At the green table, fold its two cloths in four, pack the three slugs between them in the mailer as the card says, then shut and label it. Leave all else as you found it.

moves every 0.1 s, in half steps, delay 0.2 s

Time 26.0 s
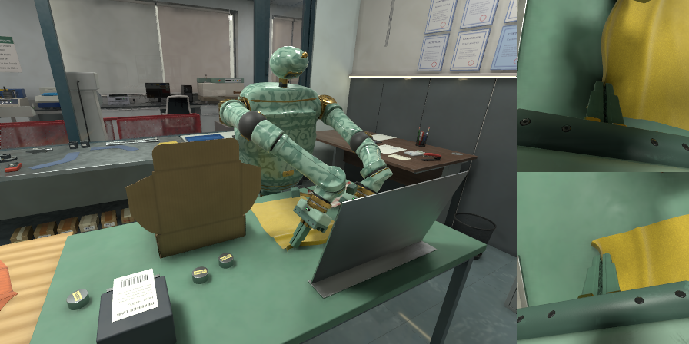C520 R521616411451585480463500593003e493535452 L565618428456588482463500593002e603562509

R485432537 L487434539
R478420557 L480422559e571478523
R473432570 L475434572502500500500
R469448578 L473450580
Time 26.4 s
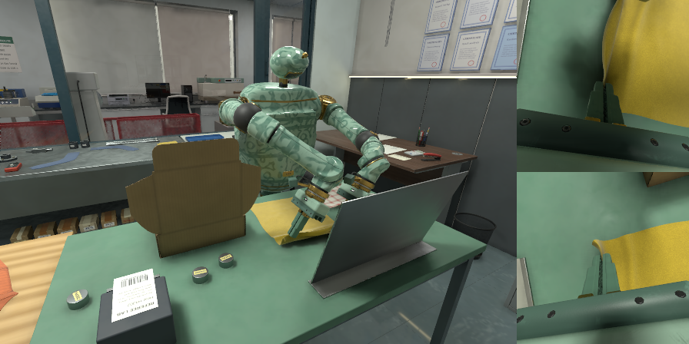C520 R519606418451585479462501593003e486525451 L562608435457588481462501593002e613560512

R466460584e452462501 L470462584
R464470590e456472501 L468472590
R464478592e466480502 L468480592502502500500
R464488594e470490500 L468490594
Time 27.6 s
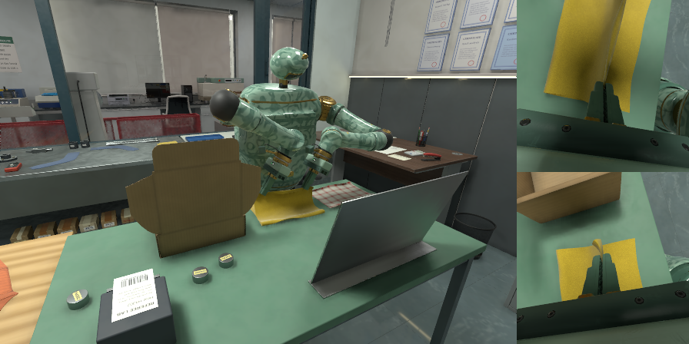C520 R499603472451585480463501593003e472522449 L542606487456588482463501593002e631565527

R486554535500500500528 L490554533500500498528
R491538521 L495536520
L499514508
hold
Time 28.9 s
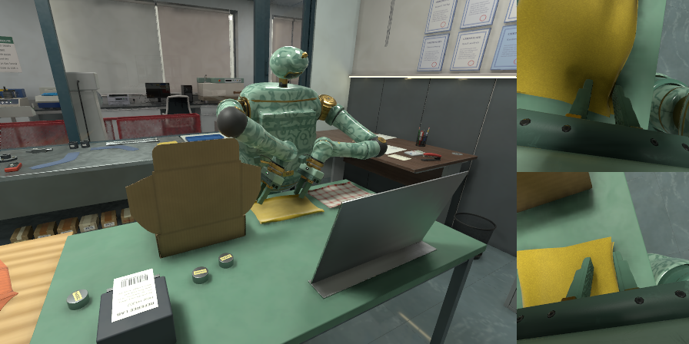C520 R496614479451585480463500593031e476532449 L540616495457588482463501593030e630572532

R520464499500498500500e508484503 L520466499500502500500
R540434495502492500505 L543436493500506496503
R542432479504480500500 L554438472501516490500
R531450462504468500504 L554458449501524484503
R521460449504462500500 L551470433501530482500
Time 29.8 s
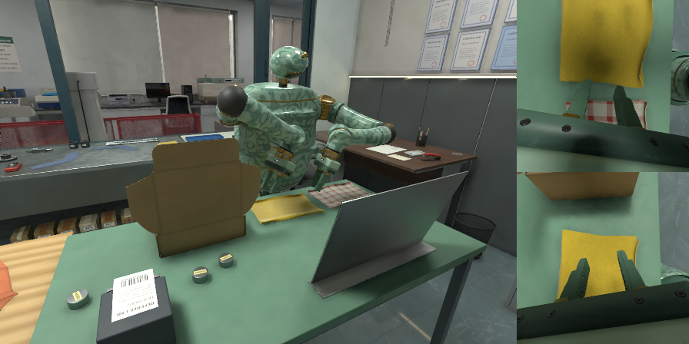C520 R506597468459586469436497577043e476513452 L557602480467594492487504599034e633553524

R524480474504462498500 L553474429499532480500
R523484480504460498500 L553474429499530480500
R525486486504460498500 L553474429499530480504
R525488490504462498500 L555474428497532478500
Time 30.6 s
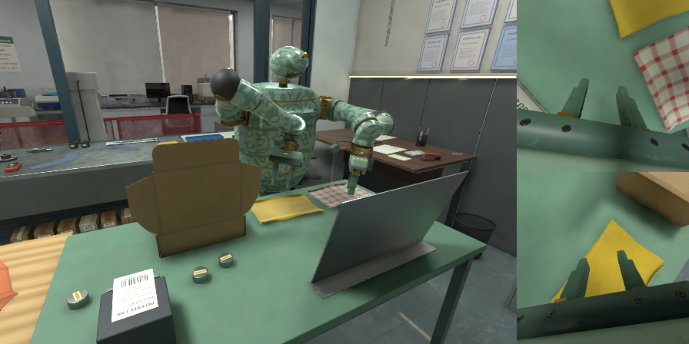C520 R517590459481589459405494530043e471505454 L580590450494600503534500594042e618539510

R524490494504462498500 L511494485498506494503
R526490494504462498500
R528490494504462498500
R526490494506462498500
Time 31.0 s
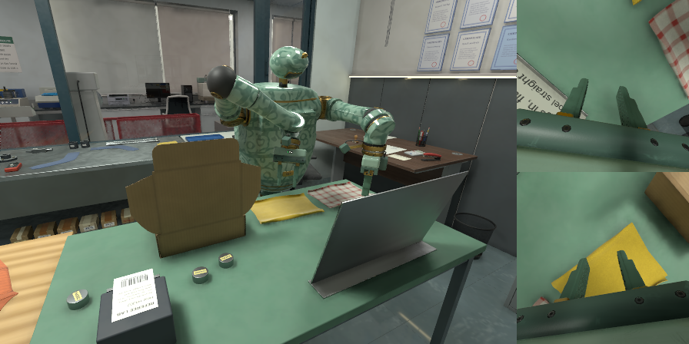C520 R522588457493591459400493502043e468503455 L586588442501600503544497590045e613538507

R526490494506462498500
R528492496506462498500
R532494498504462498500
R536498500504462498500
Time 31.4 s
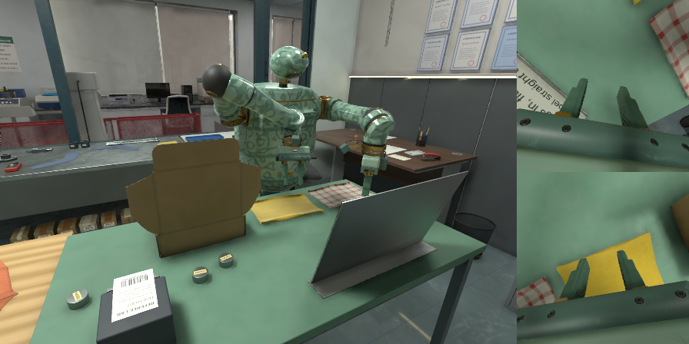C520 R529586455506593463405495471043e465503455 L586588442501600502544498590045e613538507

R540498501506460498500
R542500503506460498500
R546502503504462498500
R548504505504462498500
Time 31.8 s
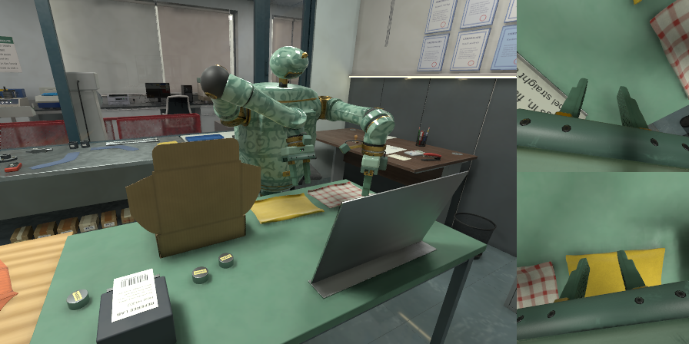C520 R536586455515594469415497448043e465504455 L586588442501600502544498590045e613538507

R550504507506462498500
R550504507506462496500
R548504507506462496500
R548504505504462498500
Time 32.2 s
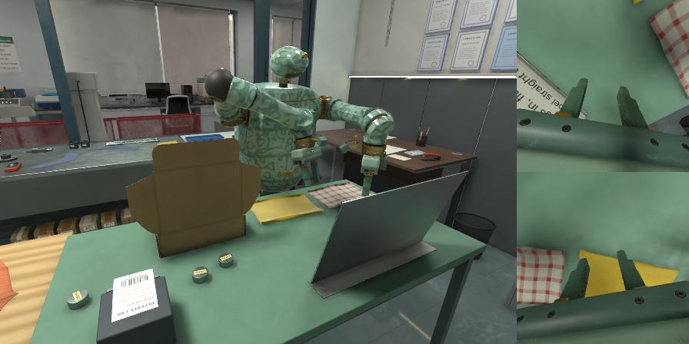C520 R546587456523595478433499426043e470507453 L586588442501600502544498590045e613538507

R546504505504464498500
R528502504504476498500
hold
R500498502
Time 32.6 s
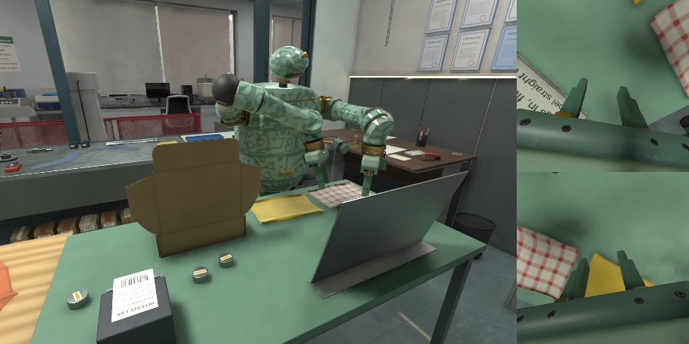C520 R556588457529595488454503411043e474510452 L586588442501600502544498590045e613538507

hold
hold
hold
B500501499
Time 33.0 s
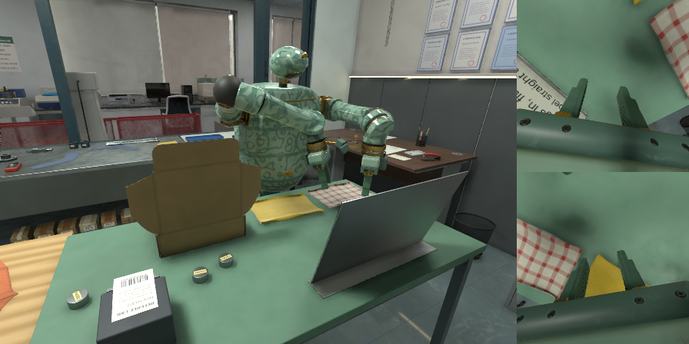C520 R556588457529595489456504410043e474510452 L586588442501600502544498590045e613538507

B498505495
B495511489
B491517482
B489523476
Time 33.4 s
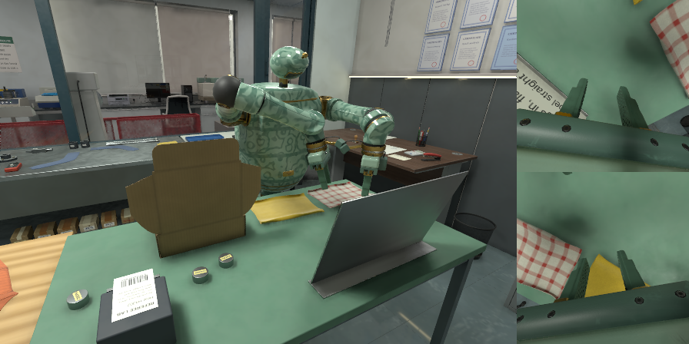C520 R556588458529595489454504411043e474510455 L585588443501600502545497589045e614538507

B487528471
B484533466
B482538462
B481542457
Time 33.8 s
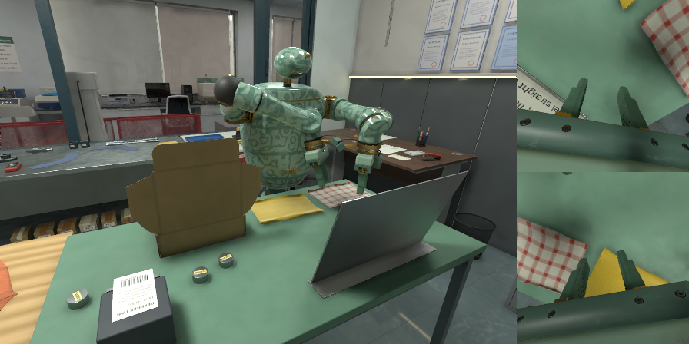C520 R555588466528595486446504416043e473510468 L582588448501600502554497584045e616538509

B479546454
B478548451
B477550449
B477552447
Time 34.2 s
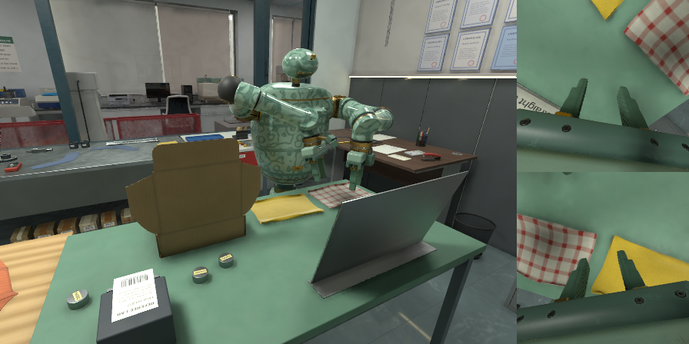C520 R555588476526595483436504423043e474510490 L580588455501600502563497577045e622538512

B477553446
B476553447
B476552448
B477551449
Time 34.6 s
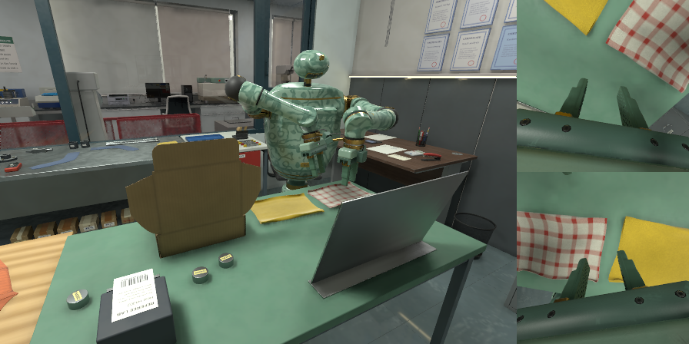C520 R557588489523595479425504434043e479510516 L578588464502600502574497567045e628538514

B478548451
B480545454
B481542457
B483538461
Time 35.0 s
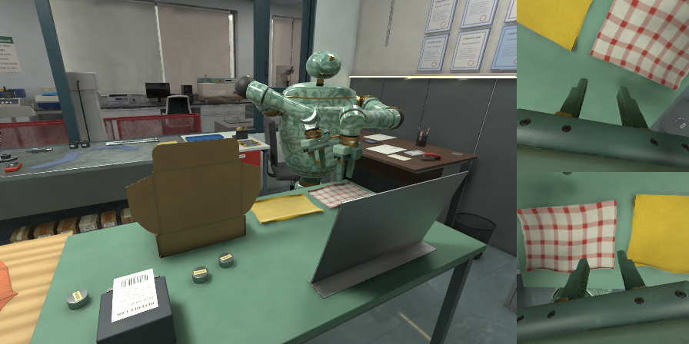C520 R560588501520595476417503445043e486510538 L578588473502600502583498555045e634538515

B484533466
B487528472
B489523477
B492517483
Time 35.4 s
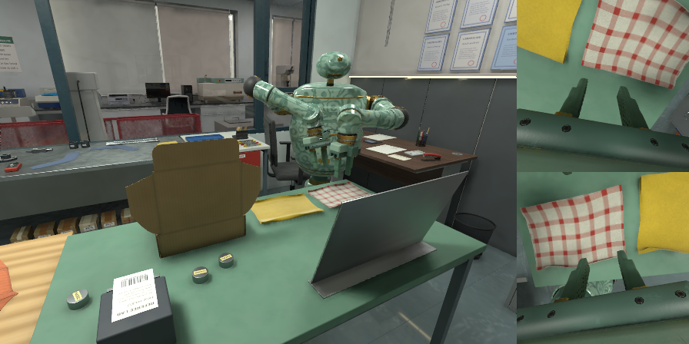C520 R563588509517595474411503454043e494510553 L578588480502600501588498547045e638538516

B495511489
hold
hold
hold
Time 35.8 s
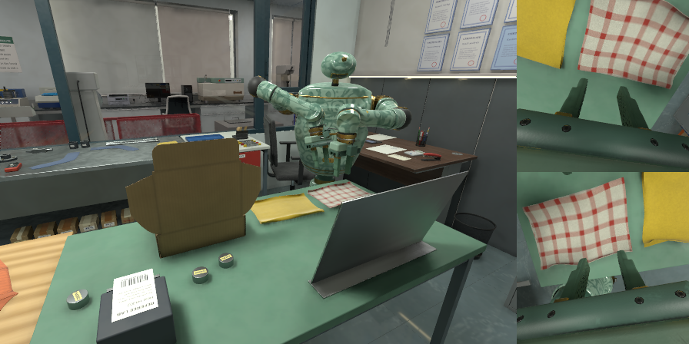C520 R565588511516595473410503457043e497510559 L579588482502600501590498543045e640538515

hold
hold
R489536485500500500508 L484542493500500500505
R476574470500498500513 L467584486500500500510
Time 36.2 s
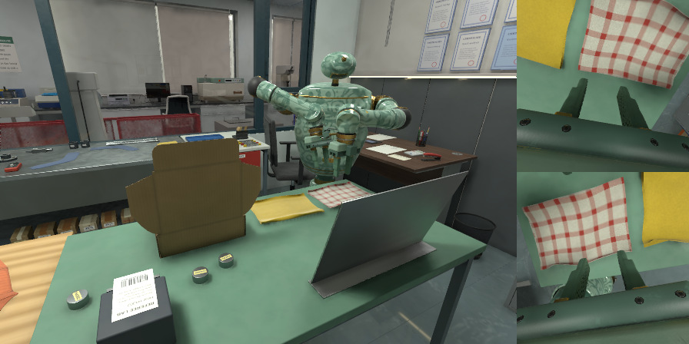C520 R565588511516595473410503457043e497510558 L579588481502600501590498543045e640538515

R470590466 L463602485
R476582472 L469592488498498500500
R485570483 L480578493
R491560491 L488564495
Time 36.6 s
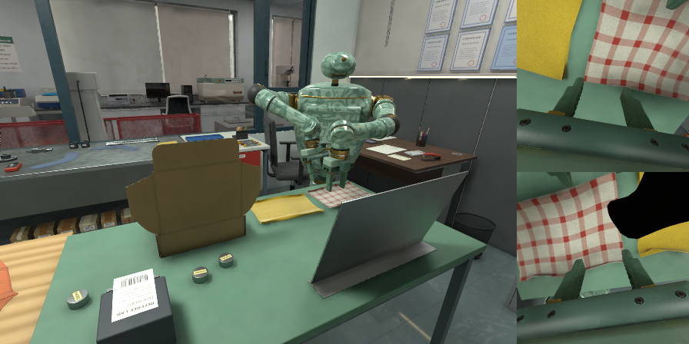C520 R559606504517595474410504456056e497521555 L571608478503600502590497544055e629548520

R494552496 L494556498
R498544498 L496546500
R502526502 L500526500
L500508502
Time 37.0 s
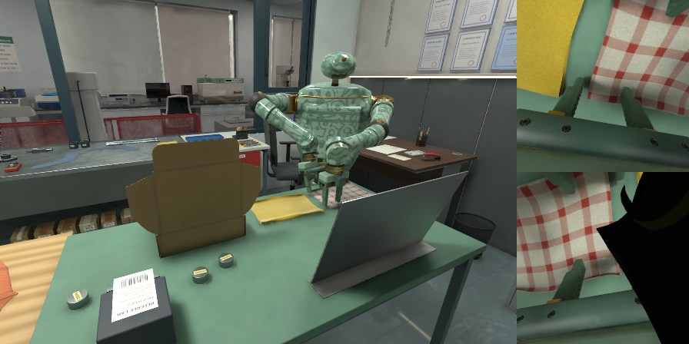C520 R558616503516595474410503456056e498528553 L570618478503600501590497544055e623553524

hold
hold
R500502500
R500506500
R500506500 L500502500
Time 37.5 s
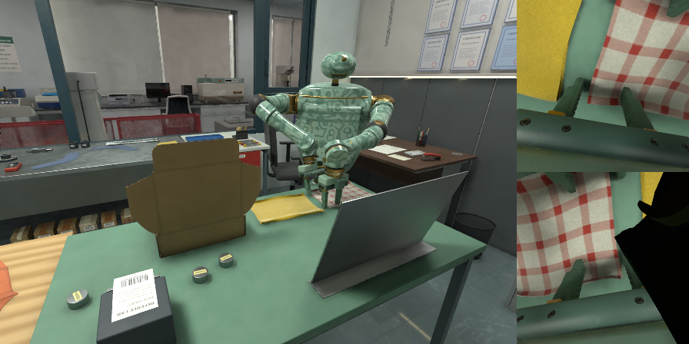C520 R558617504516595474410503456056e498529553 L570619478503600501590497544055e623553524

hold
hold
L500504500
R500506500500500500487 L500506500500500500487
R506506502 L506506504
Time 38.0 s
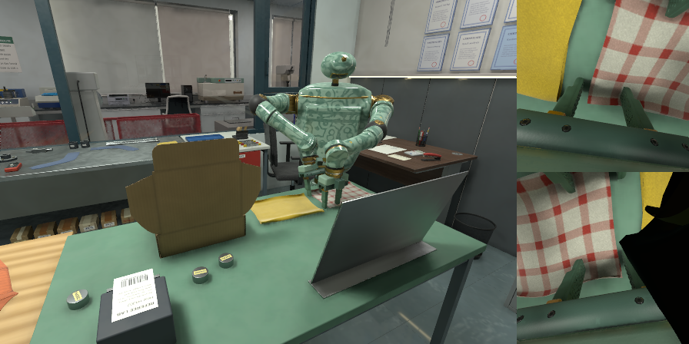C520 R558617504516595473410503456056e498529553 L570619478503600501590497544055e623553524

R514504507502498498490 L512506507502500500483
R517504509502498498490 L518504507
R515504509500500498490 L518504507500500500490
R515504509500500498490 L517504509500500498490
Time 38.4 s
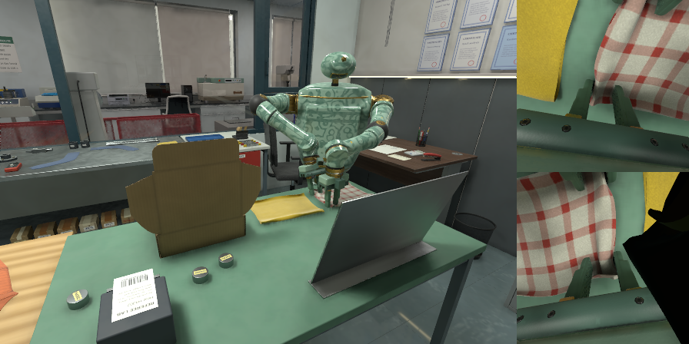C520 R560617504517595474411503456032e499529553 L572619479503600501590497544028e626554523

R515504509502500498490 L517504509502500498491
R515502509502500500490 L518504507502498498491
R515502509502500500494 L518502507500498498494
R512502507500500500494 L512502505500500500495
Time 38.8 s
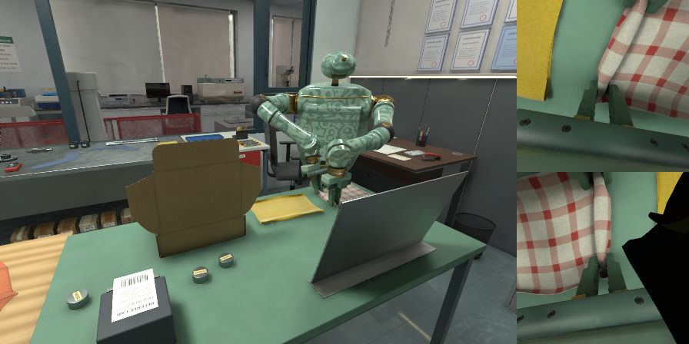C520 R563617506518595474410505456013e500529552 L575619480504600502590496544010e631555521

hold
hold
hold
R500504500502500500490
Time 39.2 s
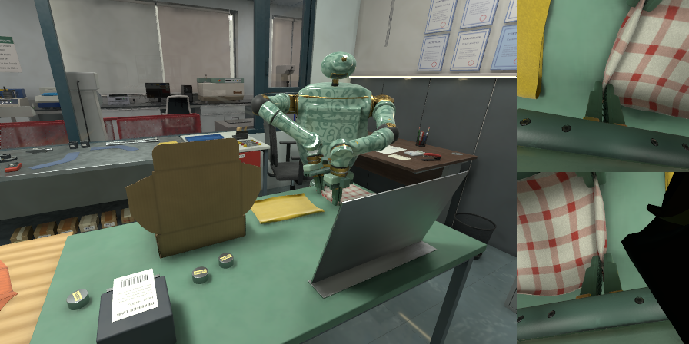C520 R565617507518595474410505456006e501529552 L577619481504600501590496544004e634555520

L502504500500500498490
hold
hold
R514472507495500508500 L514470505497500508500e549486481
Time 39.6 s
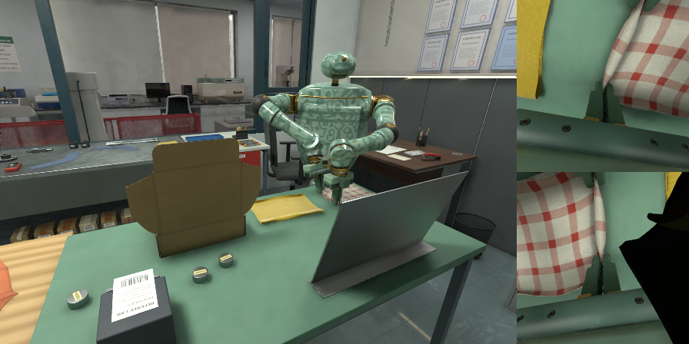C520 R565617507518595474410505456004e501529552 L577619481505600502590495544004e633555520

R527440514493500516500 L527440512493500516500e594476470
R543428521491500517500 L547428521493500520500
R554438530493500518500 L556436530495500518500
R560454532493500516500 L564452534495500514500
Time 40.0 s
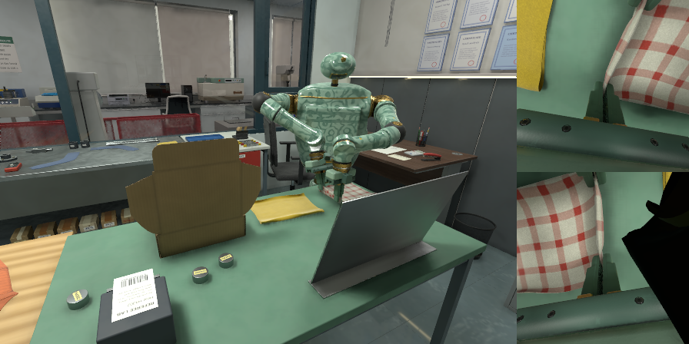C520 R570608509510595470410496456004e506521550 L581610483496600497590505544004e648552516

R568468535495500514500 L570466535495500512500
R574480537495500512500 L576480537495500512500
R576492539495500512500 L578490539497500512500
R574506537493498514500 L576504537495500512500
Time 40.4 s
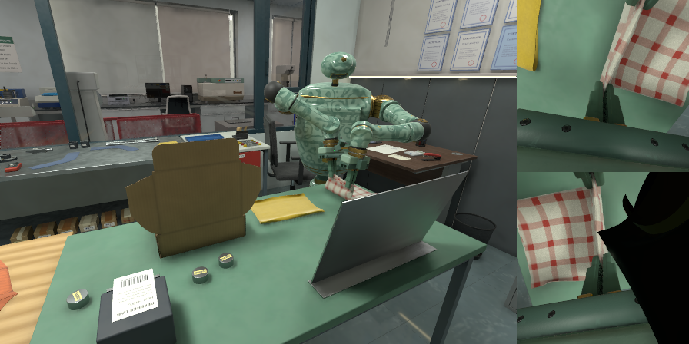C520 R581601515501594466411486456004e522513546 L593602489487599493589515543004e671550516

R572520535493498514500 L572518537495500514500
R564534532493500514500 L566534532495498514500
R554544528493500514500 L554544528495500514500
R539552521493500512500e569554495 L539554521493500514500
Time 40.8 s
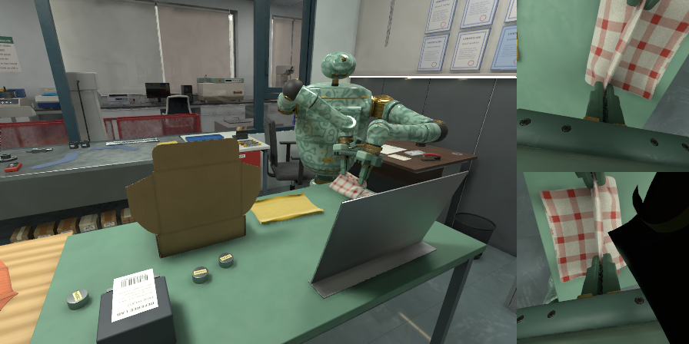C520 R598604523491592461414474457004e543514544 L610606498477597488587526543004e691555524

R525552516495500510525e546562495 L525554514493500512525
R511534509498500506500e522548495 L514534507495500508500
R504512504e506520498 L504510502
R500502502e502504500
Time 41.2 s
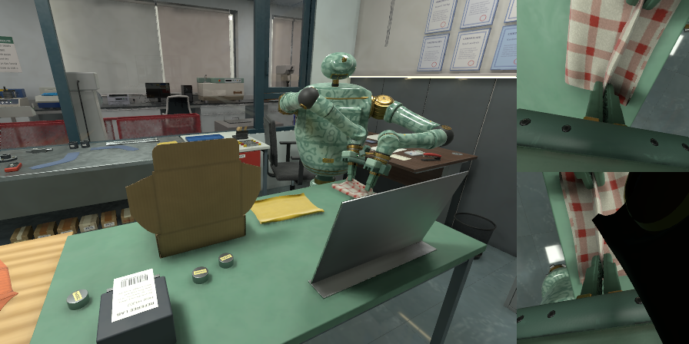C520 R604613526484590458416466458029e554524543 L616615500470594485584534541021e701560532

R500498500498500500500e504494502
Re502500500
hold
hold
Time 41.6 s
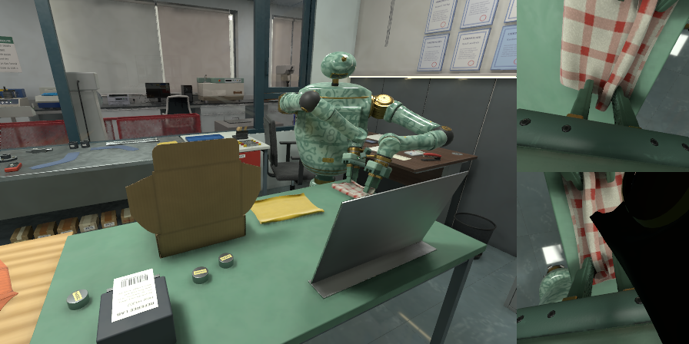C520 R604614526484589457416465459029e555524543 L616616501469594484584535541029e701560532

hold
hold
hold
hold
